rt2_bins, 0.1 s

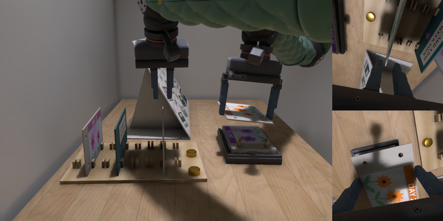R 593 -35 907, 10 1 -99, 99 2 10, 99. L 785 -35 952, 2 -31 -95, 100 8 -1, 20. Base. Camera 732 635 1092, 7 -96 -26, -100 -6 -1

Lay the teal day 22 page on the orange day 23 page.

0 126 127 121 127 132 127 58 127 128 127 128 128 128 209 128 128 128
